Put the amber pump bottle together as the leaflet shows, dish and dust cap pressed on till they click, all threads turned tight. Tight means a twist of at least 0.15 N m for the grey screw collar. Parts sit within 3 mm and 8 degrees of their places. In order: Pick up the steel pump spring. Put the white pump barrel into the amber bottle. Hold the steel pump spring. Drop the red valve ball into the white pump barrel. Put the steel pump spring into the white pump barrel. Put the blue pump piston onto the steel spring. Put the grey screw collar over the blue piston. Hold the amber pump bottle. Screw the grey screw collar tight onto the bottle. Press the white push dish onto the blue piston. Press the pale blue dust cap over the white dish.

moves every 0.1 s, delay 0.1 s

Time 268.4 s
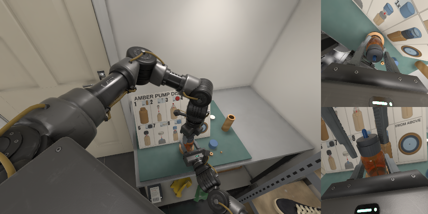C546 R534663348472513595596500528055e590633236 L535653343500600500574500568056e482561357 E533546

hold
hold
L500500500500500500483
hold
hold
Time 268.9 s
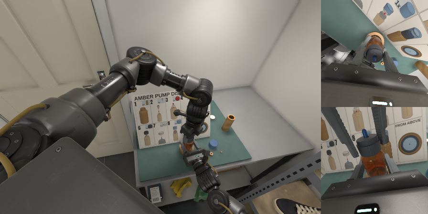C546 R534664348472513595596500528055e590633236 L535653343500600500573500568045e482561357 E533546

hold
L500500500500508500500
L500500500500525500500
L500500500500539500500
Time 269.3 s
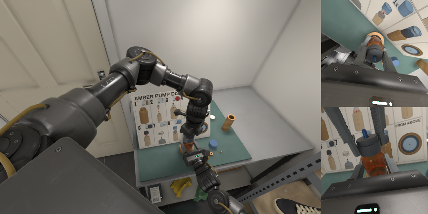C546 R534664349472513595596500528055e590633236 L535653344500600500579500561044e482560357 E533546

L500500500500546501500
L500500500500547501500e506488498
Re500500500 L500500500500547500500
L500500500500547500500
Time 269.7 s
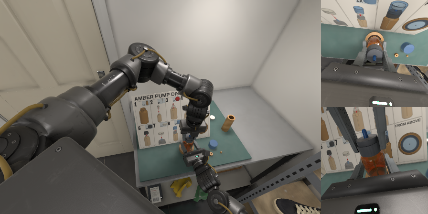C546 R534665349472513595596500528055e590633236 L535655343500600500600500500044e483558357 E533546

L500500499500547500500
L500500500500546500500e505488498
L500500500501547500500
L500500500501545500500
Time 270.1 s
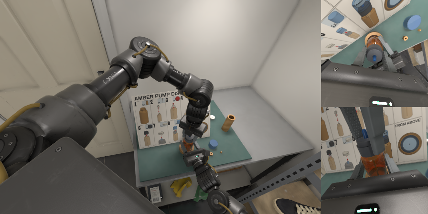C546 R534664348472513595596500528055e590633236 L535654343500600500578500438044e485553356 E533546

L500500500500539500500
L500500500500535500500
L500499500500533500500
L500499500501533500500
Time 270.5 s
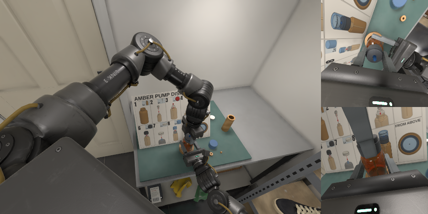C546 R534664348472513595596500528055e590633236 L535654343500600500533500406044e486550355 E533546

L500499500500532500500
L500499500500532500500e505490497
L500499500500533500500
L500499500500533500500e503498498
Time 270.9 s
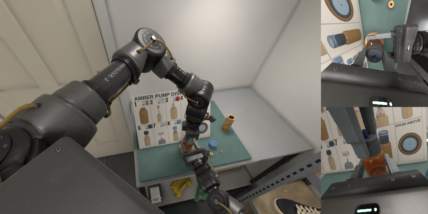C546 R534664348472513595596500528056e590633236 L535654343500600500487500401044e488547354 E533546

L500499500500532500500e498502501
L500500500500529500500
L500499500500520500500
L500499499500513500500
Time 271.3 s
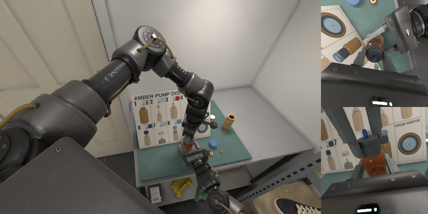C546 R534663348473513595596500527056e590633236 L536653344500600500447500415045e488545354 E533546

L500500499500510500500
R499500500500499500490 L500500499500508500500
L499500500500505500500
hold
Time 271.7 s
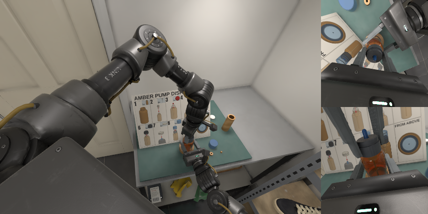C546 R534663349473513596596500527057e590633236 L535653344500600500438500422045e489544354 E533546

hold
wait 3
R500500500500499500519 L500500500500501501517
hold
L500500500500501500500
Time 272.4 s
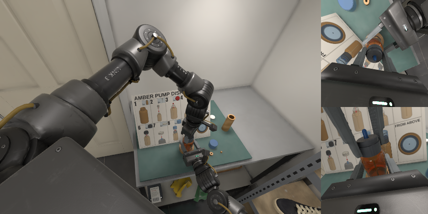C546 R534663349473513595596500527057e590633236 L535653344500600500437500422045e489544354 E533546

hold
hold
hold
R501499497500500500503 L500496499
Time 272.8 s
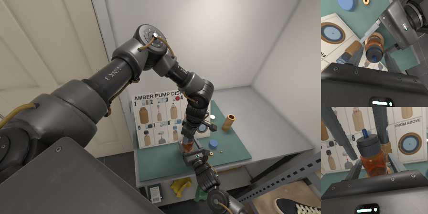C546 R534663349472513595596500528076e590633236 L535653344500600500437500423062e489544354 E533546

R503496493 L500488499
R504492487500500500505 L499476500
R506486480499499500500 L496463502500499499500
R506478479496499499500 L488457503499496497500
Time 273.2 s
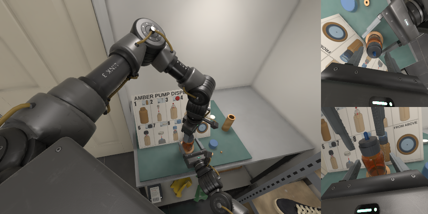C546 R535661345472513595596500528084e592633234 L535646343500600500437500423062e488541354 E533546

R503466487491498497500 L475461507497492493500
R499457495487497496500 L463468511495488490500
R494456500485495495500 L456472514494487489500
R488461501485494494489 L455472515494487489500e417489507
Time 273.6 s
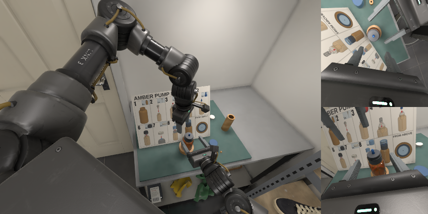C546 R536647340470527591595501531084e604627233 L523631347511599497448503415062e468530359 E533546

R481469502486492494500 L457471514494487488500e417492499
R476477501487491495481 L458472512494486488500
R475482502487492495500 L457472513494486489500
R477486502489493495496 L457472514494487489500
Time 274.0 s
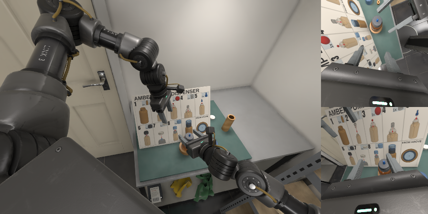C546 R528635340464546581591500541065e610614247 L505619353530595493466503406062e433528359 E533546

R484491502492495496500 L461474513495488490500
R491495501495496498500 L467478511496490491500
L479484507497493494500
L489491503498496497500
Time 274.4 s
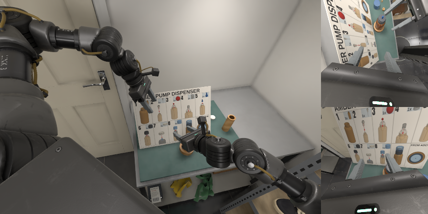C546 R523631340461556573588500547062e608605259 L490609357544589492482501402062e403532349 E533546

L496496502
hold
R499500500
hold
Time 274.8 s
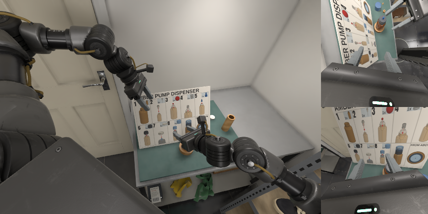C546 R522631341461556573588500547062e607604259 L488607358546589492484500401062e397534346 E533546

B500500502
B500500508
B500500518
B500500530
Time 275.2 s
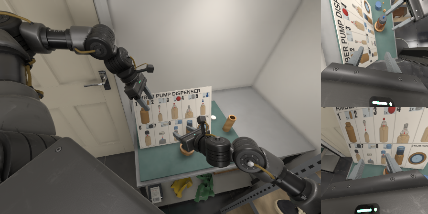C546 R522631341461556573588500547062e607604259 L488607358546589493484500401062e398534347 E533546

L498500500 B500500542
R497500500 B500500551
R498500500 L498500499 B500500559
L499500499 B500500567
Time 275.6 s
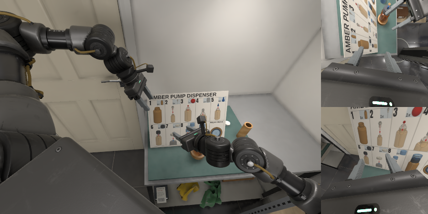C546 R522631340461556573588500547062e608604257 L488607358546589492484500401062e400534349 E533546

B500500572
R499500500 L499499500500499500500 B500500577
B500500580
B500500582
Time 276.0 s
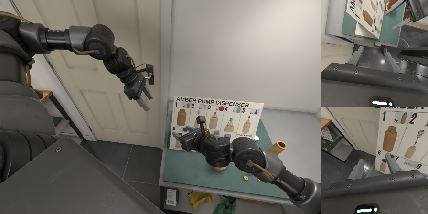C546 R522632341461556573588500547062e608604256 L487607358546589493485500401062e401534349 E533546

L500500499 B500500583
B500500578
B500500575
B500500572
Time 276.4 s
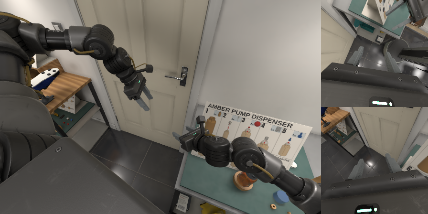C546 R522632341461556573588500547062e608604256 L487607358546589493485500401062e401534349 E533546

B500500565
B500500556
R501499499 B500500548
L502499499 B500500537
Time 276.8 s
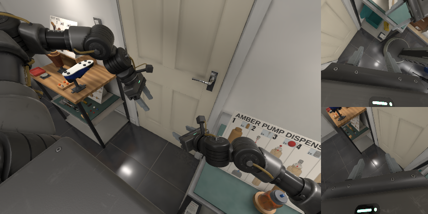C546 R522632341461556573588500547062e608604258 L487607358546589493485500401062e399534348 E533546

R502500499 B500500527
L503500500 B500500516
R503500499 L503500500500501500500
R502500500 L502500500
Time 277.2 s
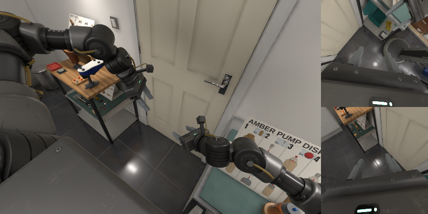C546 R522632341461556573588500547062e608604259 L488607358546588493485500401062e398534347 E533546

hold
hold
hold
hold
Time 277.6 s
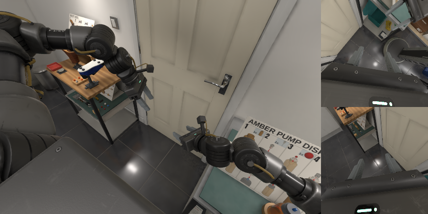C546 R522632341461556573588500547062e607604259 L488607358546588492484500401062e397534347 E533546

E488500
E463500
E429501
E396502
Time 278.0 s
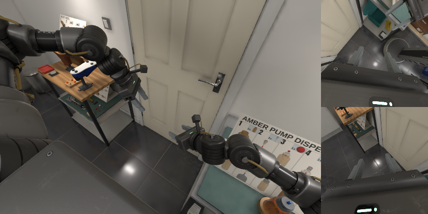C546 R514632342455556570584500554062e605604268 L478607357546589496492500400062e389534338 E529546

E371503
E357503
E357503
E369502
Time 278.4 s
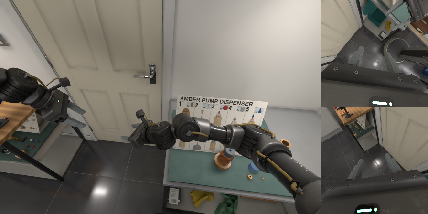C546 R454631333426556537545500589062e571604316 L416607328542588520543500410062e349533267 E498547

E394502
E429501
hold
hold
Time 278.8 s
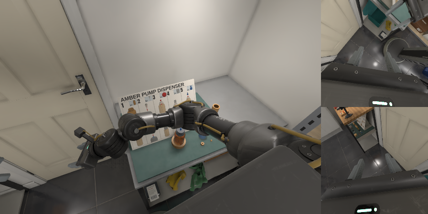C547 R415631304417556503503500600062e528604337 L382607284530588536577500437062e347533200 E473547

hold
hold
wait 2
R501500501
R506500503500500499500
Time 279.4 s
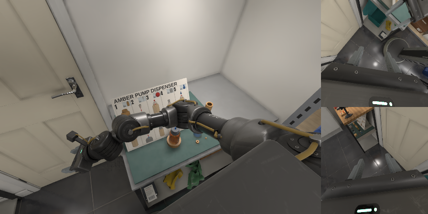C547 R412631302417556500500500600062e524604338 L381607280528588537579500439062e348533195 E471547

R512499507500500497500
R523498515500501494500
R534498521500501492500
R543497527499501490500
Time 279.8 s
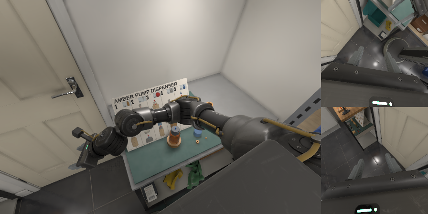C547 R419631306420560501501500600062e527601341 L381607280529588537579500439062e348533195 E471547

R547497529499501488497
R548497530500501487500
R548498531500501487500
R548498530499501487500
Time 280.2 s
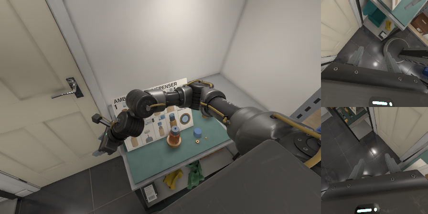C547 R438630318431572501502500600059e537590350 L381607280528588537579500439062e348533195 E471547

R549497530499502487500
R549496530500502488500
R550497530500501488500e532468510
R549497529499501487500e532461510
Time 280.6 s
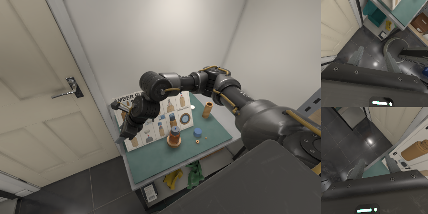C547 R458628330444583502504500600059e549579356 L381607280529588537579500439062e348533195 E471547

R549496530499501487497e530460507
R548496529499502488500e531463504
R549496530499502489500e533466501
R548495531499503490500e532473498
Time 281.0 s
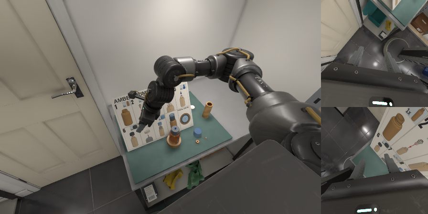C547 R478627343459591502507500600056e563563359 L381607280529588537579500439062e348533195 E471547

R547495531499504490500e530474496 Le500498500
R547495531498506491500e529475495
R547495531498507491500e528476494
R546495531499507492497e527480493
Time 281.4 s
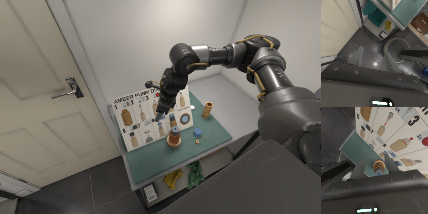C547 R498626356471596503514501599056e576553357 L381608280528589537579500439062e348534195 E471547

R546495532499508493500e524480491
R546494532498508493500e523478491
R545494531498508493500e517480492
R544493531499509493500e516479492
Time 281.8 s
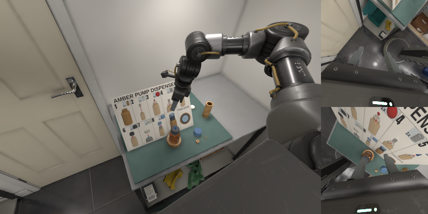C547 R517623369481598503524502597053e587544354 L381607280528588537579500439062e348533195 E471547

R544495531499509494500e511485493
R545494531498508494500e510485493
R545495532498508494497e505485495
R542499533499507495500
